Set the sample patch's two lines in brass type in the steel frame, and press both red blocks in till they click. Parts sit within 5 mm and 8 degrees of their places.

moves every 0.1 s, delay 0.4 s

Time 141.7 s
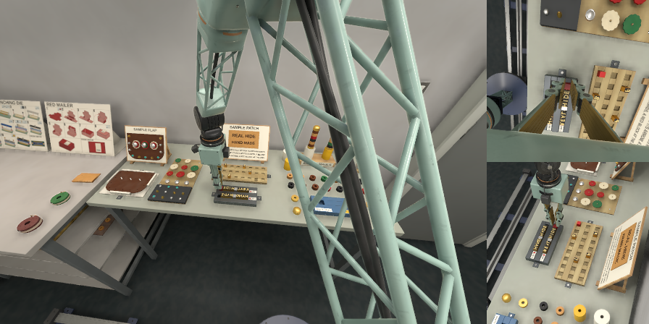C540 R468651385500600500511500599008e503475319

R500506500
R500509500
R500510500
R500509500
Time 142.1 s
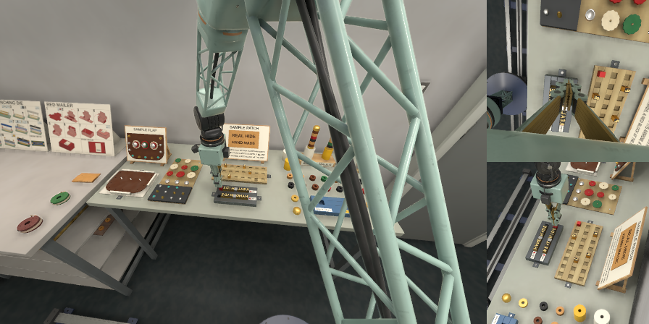C540 R468651385500600500511500599000e503475319

R500511500
R500513500
R500514500
hold
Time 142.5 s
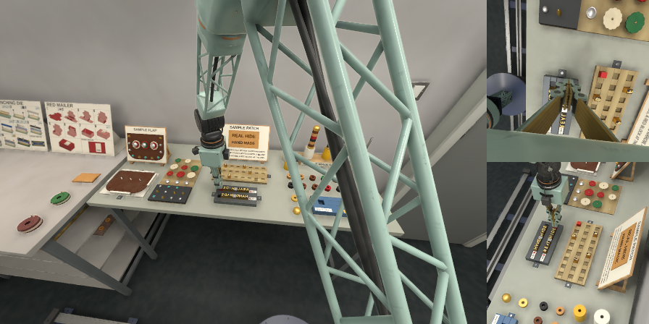C540 R468653385500600500511500599000e502476321

hold
hold
R500516500
R501518500
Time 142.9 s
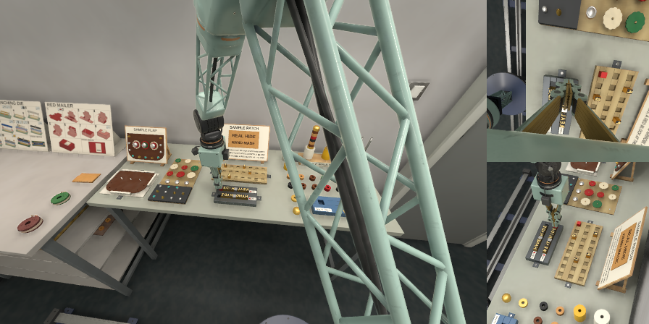C540 R467653385501600500511500599000e502476321

R501519500
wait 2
R500512500
R500505500
R501500500
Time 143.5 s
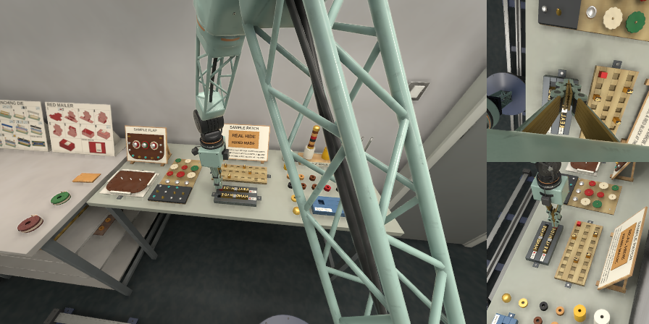C540 R467654385501600500511500599000e502476322

R501495500
R501493500
R500494500500500500523
hold
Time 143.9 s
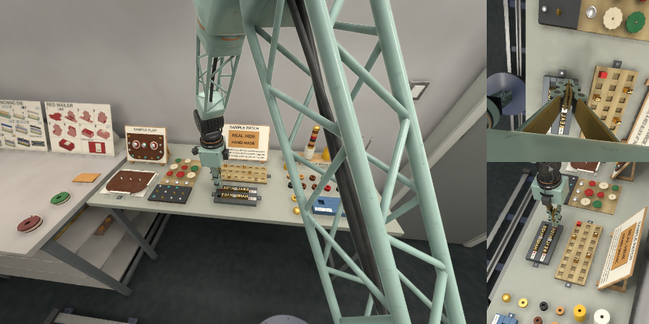C540 R467653385501600500511500599000e502476321

R500499500
hold
hold
hold
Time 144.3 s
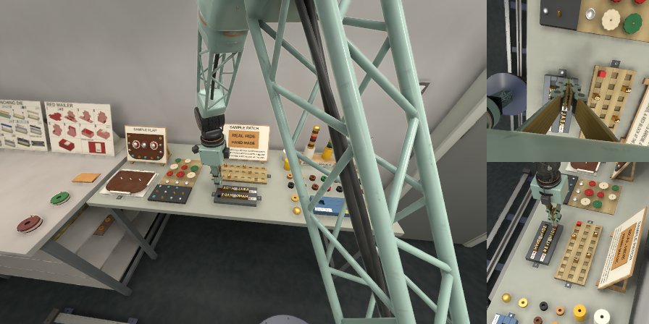C540 R468651385500600500511500599000e503475320

R500501500
R500504500
R500507500
R500508500
R501506500
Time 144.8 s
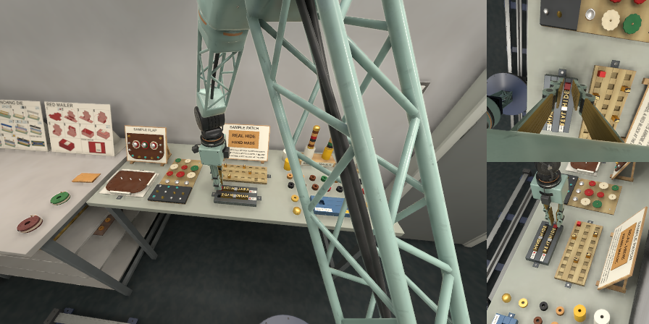C540 R468651385500600500511500599023e503475319

R501504500
hold
hold
R500499500500500500486
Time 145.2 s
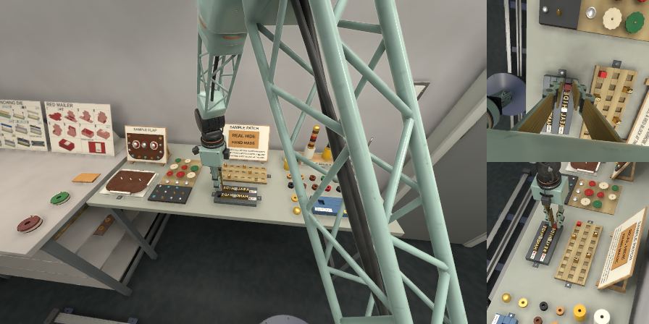C540 R468653385500600500511500599023e503476321

hold
hold
hold
hold
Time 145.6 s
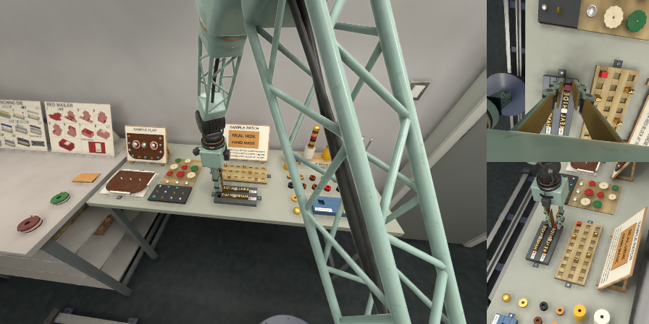C540 R468654385500600500511500599023e502476321

hold
hold
hold
hold
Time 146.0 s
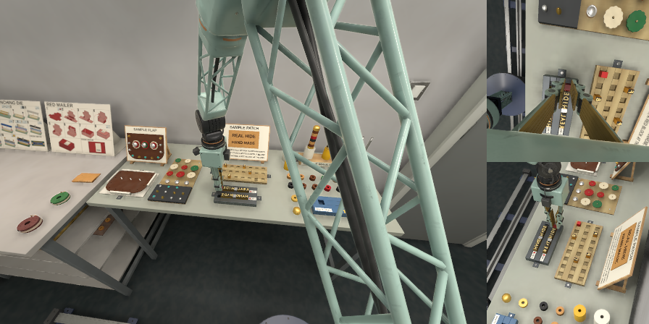C540 R468654385500600500511500599015e503476321

hold
hold
R500499499
hold
hold
R500500500
R500500500500500500511
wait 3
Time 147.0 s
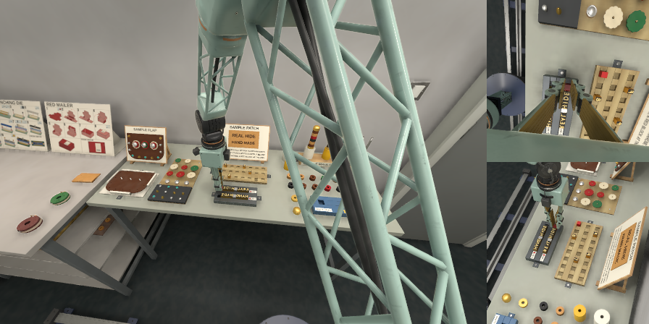C540 R468654385500600500511500599015e503476321

hold
hold
R500499500
R500494500
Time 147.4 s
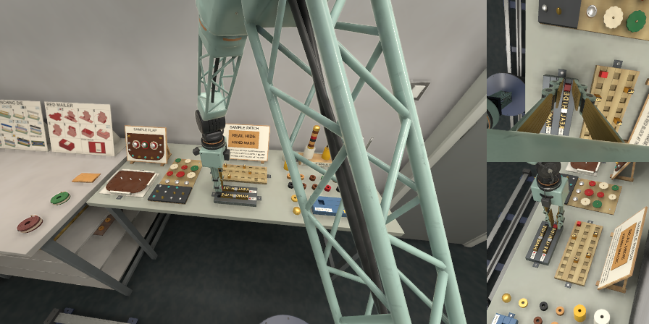C540 R468654385500600500511500599026e503476321

R499489501
R497486507
R493487517
R488492531
R483498543
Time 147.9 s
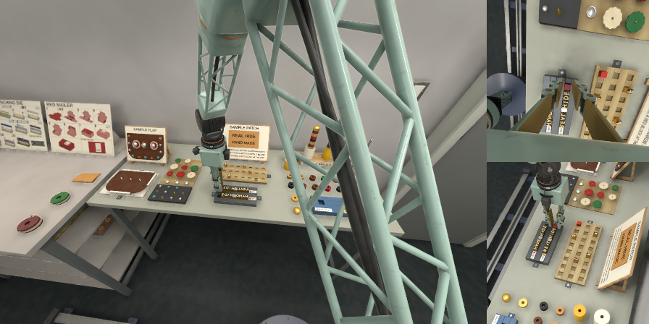C540 R468653385500600500511500599026e503476321

R482503547
R483503543
R489504529
R494507515
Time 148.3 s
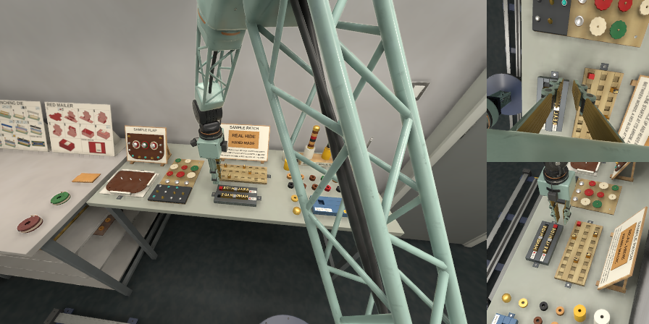C540 R464648393500600500511500599026e503476321

R498506504
hold
hold
R500500500
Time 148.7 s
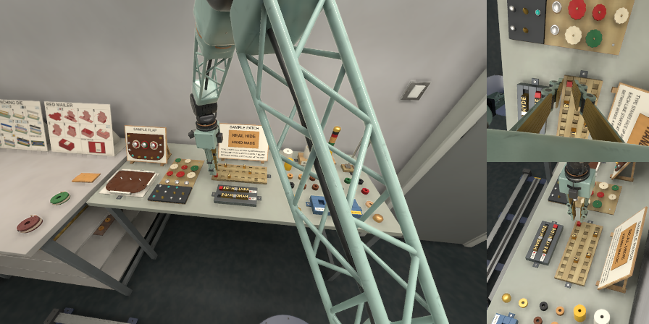C540 R459649408501600498511502599026e499485331

hold
hold
R500506500
R500512500
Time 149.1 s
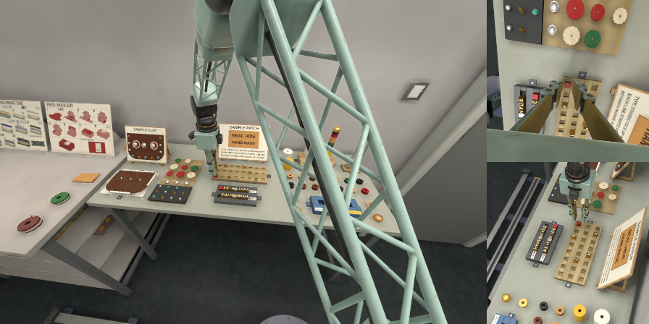C540 R459651409500600500511500599026e499486332

R500514501
R500509500
hold
hold
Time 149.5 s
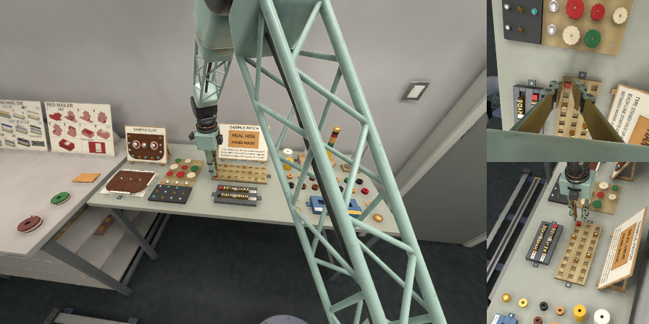C540 R459652409500600500511500599026e499486332

hold
R500500500500500500487
hold
hold
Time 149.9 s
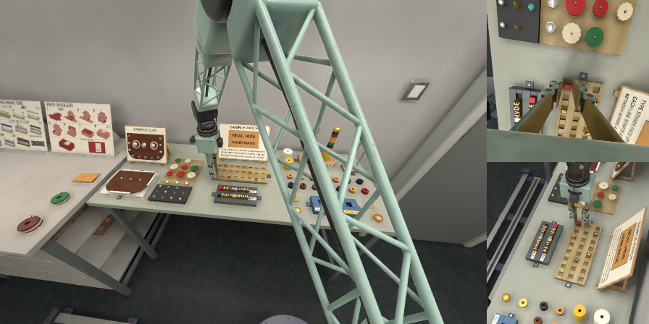C540 R459655409500600500511500599026e498488334

hold
R500497500
R500490500
R501482496
R503475489
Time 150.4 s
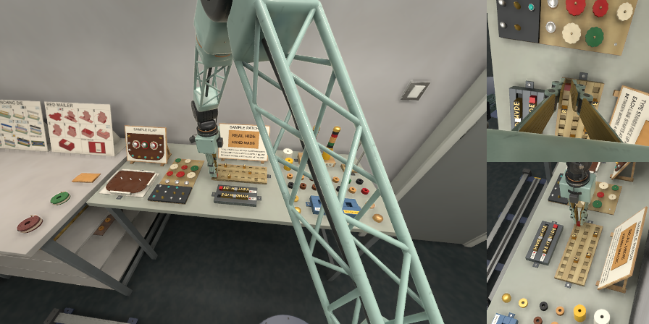C540 R459655409500600500511500599015e498488334

R506478476
R509487463
R511496453
R512499449
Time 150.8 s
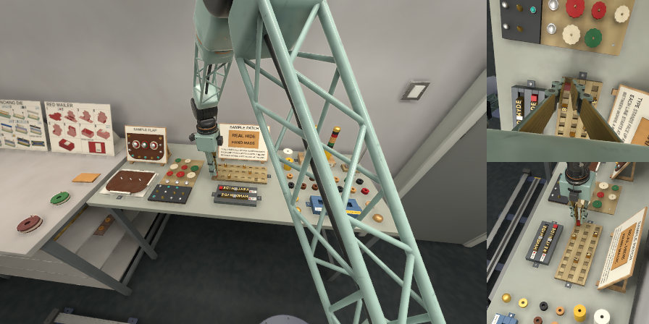C540 R459652408500600500511500599015e499486332

R512500450
R511502454
R509503464
R505505480
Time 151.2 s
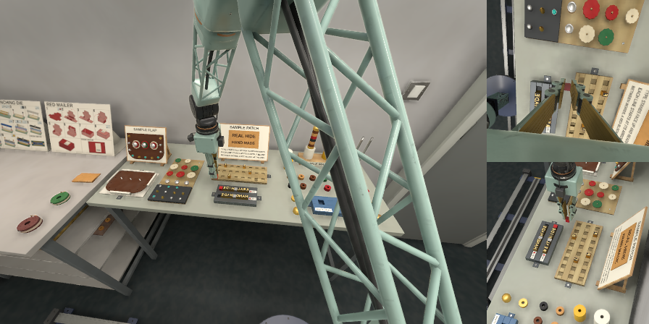C540 R462646395499600501511499599015e502477322

R502505492
R500504499
R500502500
hold
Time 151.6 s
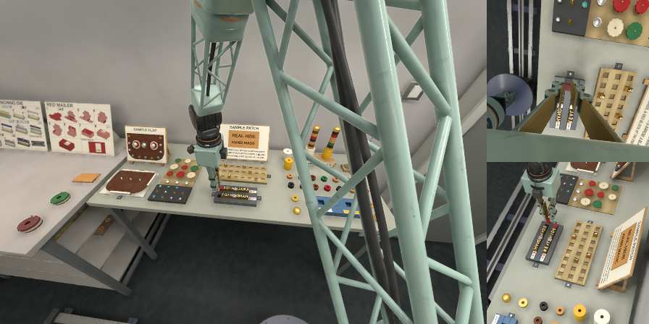C540 R466646376499600502511498599015e504469312

hold
hold
R500505500
R500510500
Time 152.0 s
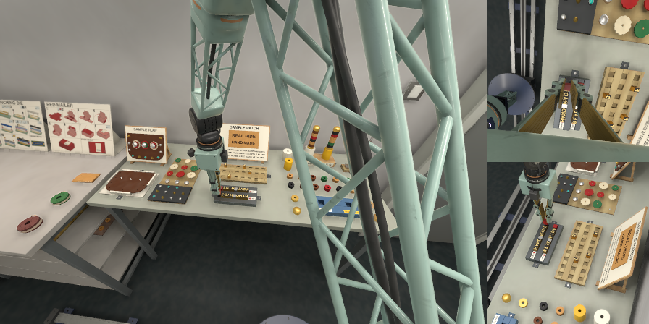C540 R467648374500600500511500599015e504470312

R500513500
R500512500
R500509500
R500507500
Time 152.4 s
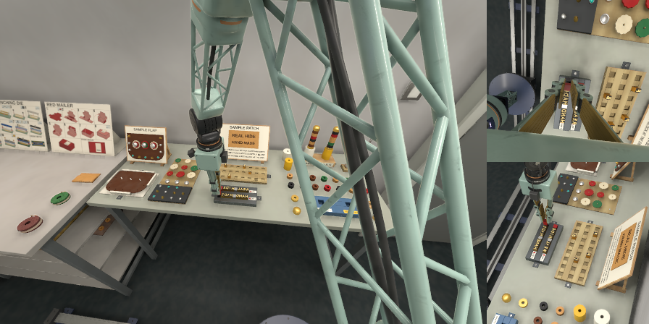C540 R467649374500600500511500599015e503470312

hold
hold
hold
hold
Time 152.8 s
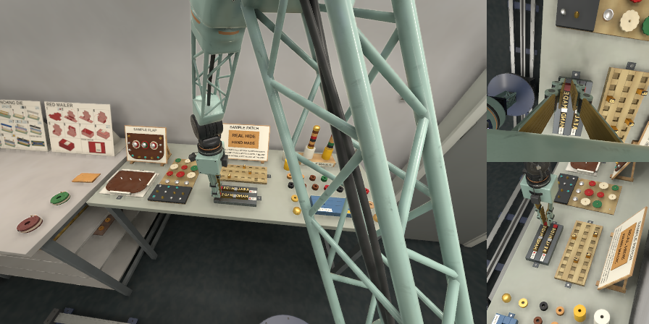C540 R467654374500600500511500599015e502473315

R500500500500500500507
hold
hold
hold
R500498500
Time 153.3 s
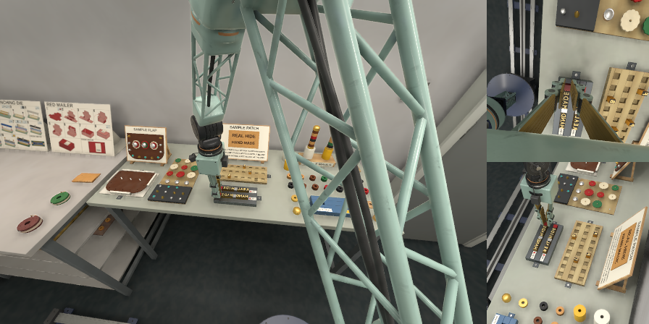C540 R467654374500600500511500599015e502473316

R500495500
R500492500
R499492500
R499494500
hold
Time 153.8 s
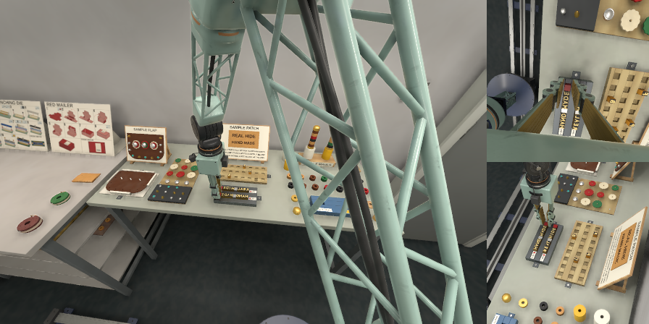C540 R467654374500600500511500599023e502473316

hold
R500500500500500500477
hold
hold
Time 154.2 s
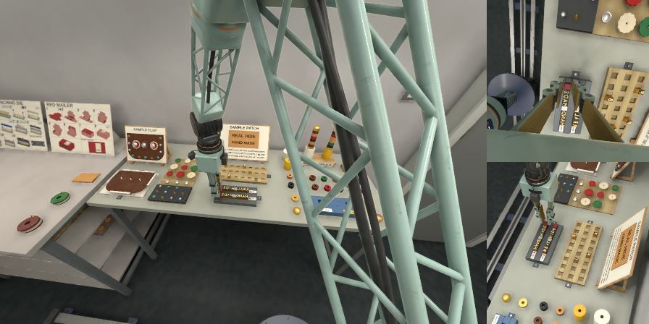C540 R467651374500600500511500599023e503471314

hold
hold
hold
R500501500
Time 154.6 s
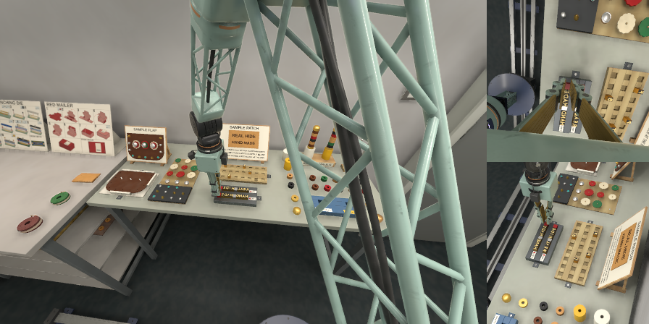C540 R467651374500600500511500599005e503471314

R500504500
R500507500
R500509500
R500510500
R500511500
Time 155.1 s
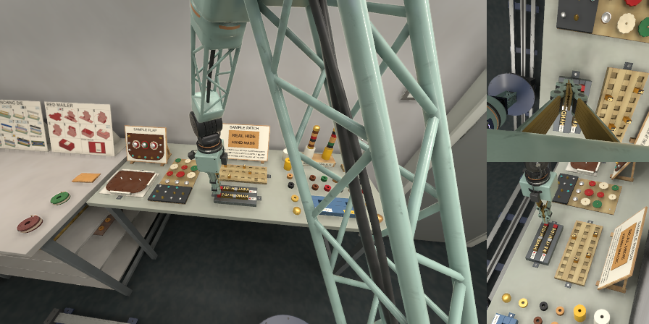C540 R467651374500600500511500599000e503471314

R500512500
R500515500
R500517500
R500518500
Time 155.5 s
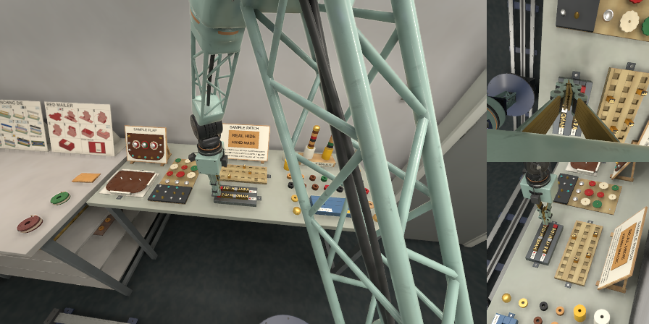C540 R467654374500600500511500599000e502473316

hold
hold
R501512500
R501505500
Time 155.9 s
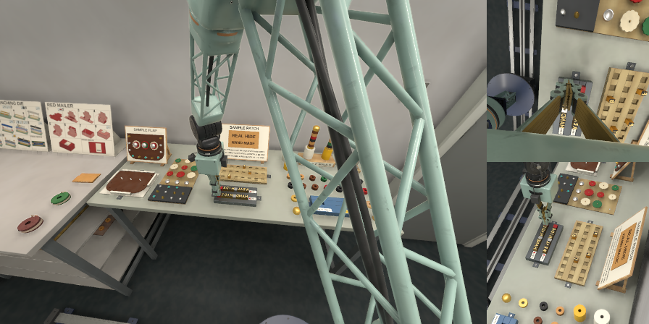C540 R466654375501600500511500599000e501473316

R501500500
R500495500
R500493500
R500494500500500500523
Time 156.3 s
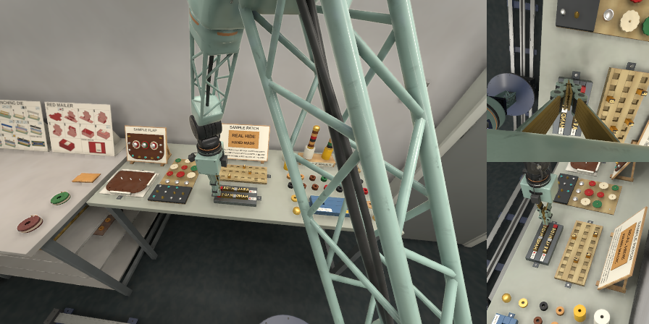C540 R466654374500600500511500599000e501473316

hold
R500499500
hold
hold
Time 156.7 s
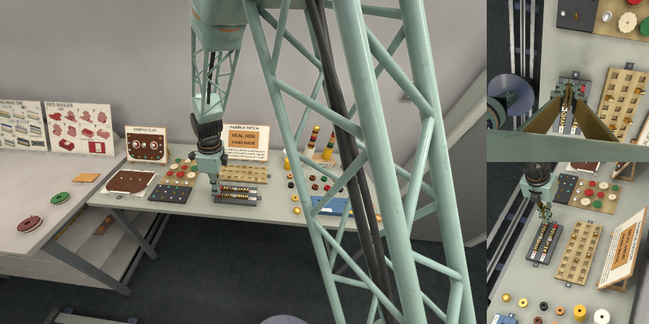C540 R467652374500600500511500599000e502472314

hold
hold
R501503500
R501507500
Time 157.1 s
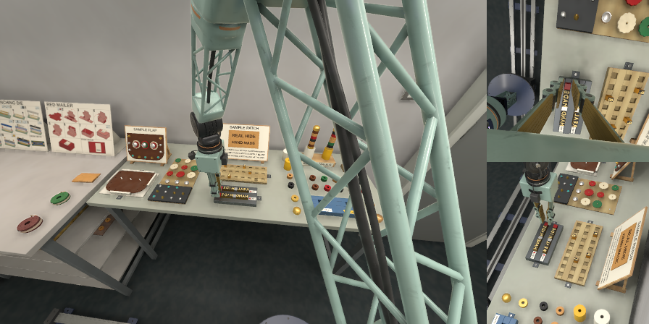C540 R467651374500600500511500599023e503472314

R501508500
R500507500
hold
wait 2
R500500500500500500486
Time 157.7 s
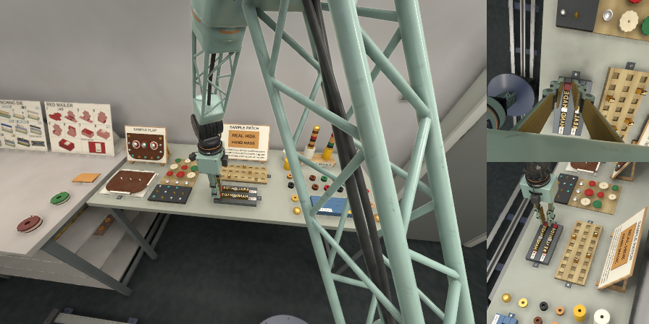C540 R467653374500600500511500599023e502473315

hold
hold
hold
hold
hold
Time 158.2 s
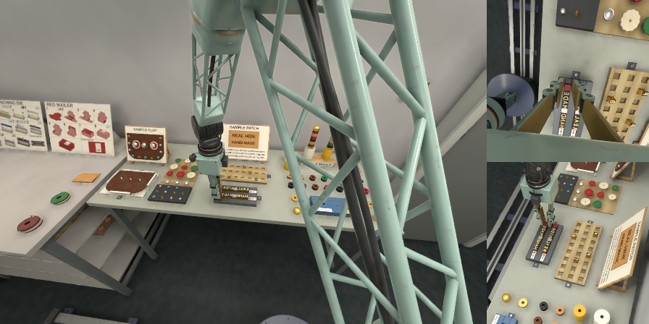C540 R467654374500600500511500599023e502473316

hold
hold
hold
R500499500
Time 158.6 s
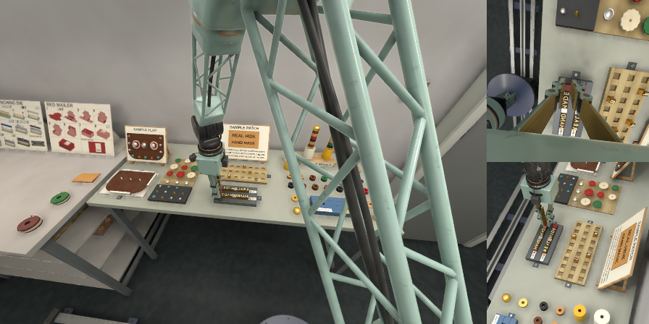C540 R467654374500600500511500599015e502473316

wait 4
R500500500500500500511
hold
hold
hold
R500499500
R500494500
R500487500
R500475500
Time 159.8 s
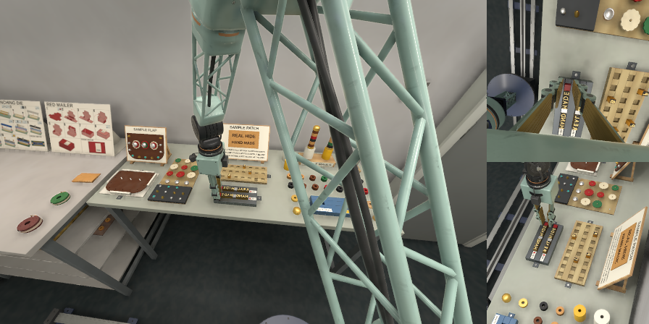C540 R467654374500600500511500599026e502473316

R500466500
R500457500
R500455500
R500459500
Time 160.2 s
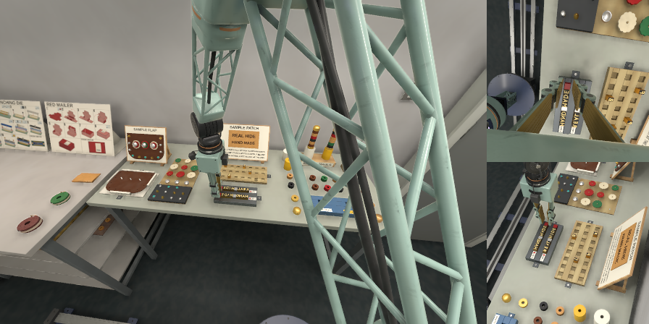C540 R467651374500600500511500599026e503472314

R500467500
R500480500
R500488500
R500496500
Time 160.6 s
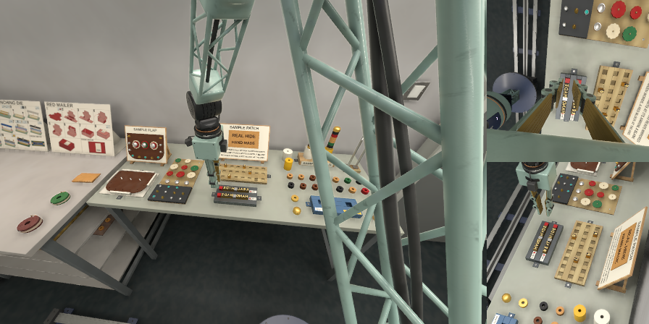C540 R467633374499600500511500599026e508465305

hold
hold
hold
hold
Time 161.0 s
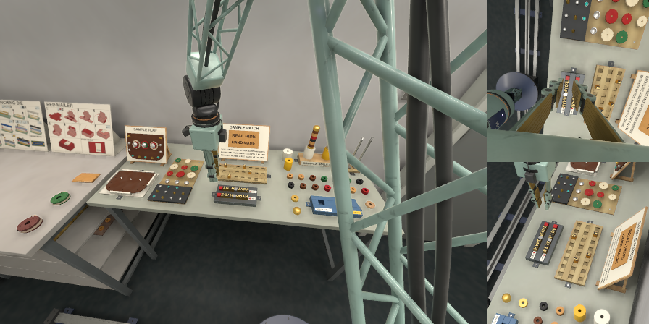C540 R467625374499600500511500599026e512461299

hold
hold
hold
hold
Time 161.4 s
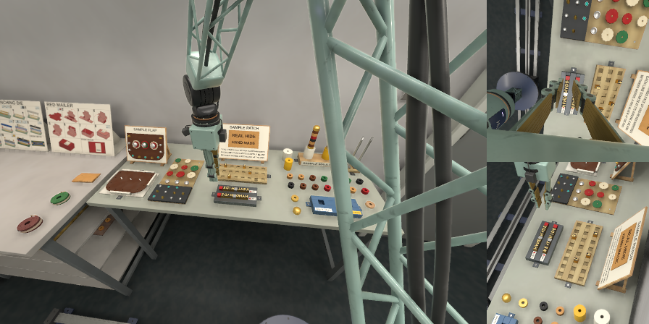C540 R467625374500600500511500599026e511461299

hold
hold
hold
hold
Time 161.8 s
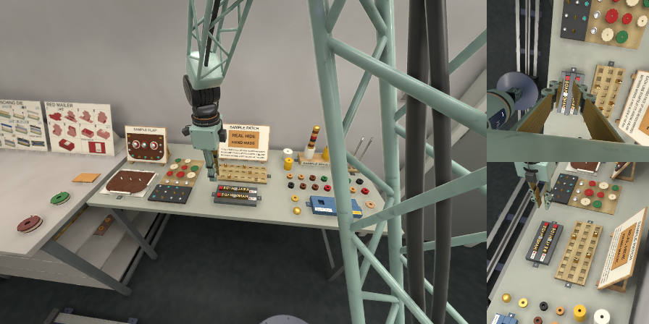C540 R467625374500600500511500599026e511461299

hold
hold
hold
hold
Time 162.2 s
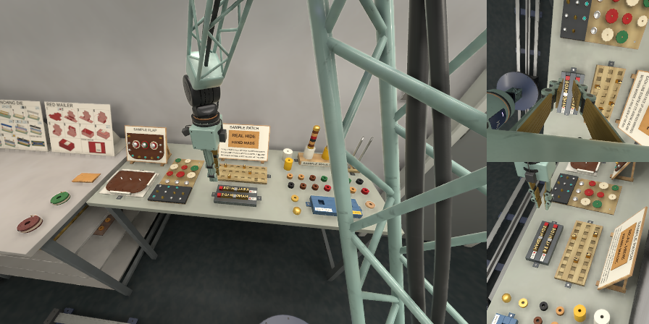C540 R467625374500600500511500599026e511461299

done
